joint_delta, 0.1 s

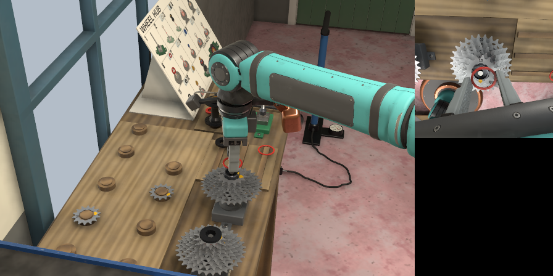R joints 24 -5 101 0 83 134, 557 -224 139, 0 -1 -100, 37 -93 1, 41. Base. Camera 262 747 896, 28 -77 -57, -94 -34 0

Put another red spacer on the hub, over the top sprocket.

R495498507503497505488 B500500500
